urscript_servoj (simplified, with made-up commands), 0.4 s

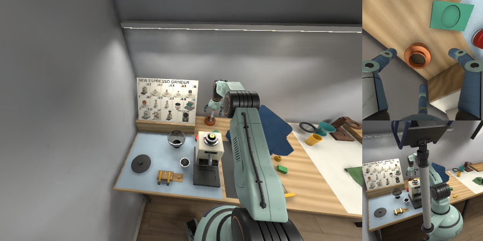R joints 21 60 51 2 63 -107, 629 -243 909, 2 0 -100, 9 100 0, 117, tips 0 -67 147, 58 33 147, -58 33 147. Torso joints 304. Base. Camera 47 186 1557, 66 -20 -72, -29 -96 0
servoj([0.3636, 1.0413, 0.8829, 0.0422, 1.1048, -1.8617])
rq_move(44)
set_thumb([0.000, -0.067, 0.147])
set_index([0.058, 0.033, 0.147])
set_middle([-0.058, 0.033, 0.147])
set_torso([0.304])
set_base([0.000, 0.000, 0.0000])

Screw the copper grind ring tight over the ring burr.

servoj([0.3653, 1.1826, 0.6784, 0.0315, 1.1585, -2.0282])
rq_move(43)
set_index([0.058, 0.033, 0.146])
set_middle([-0.059, 0.034, 0.147])
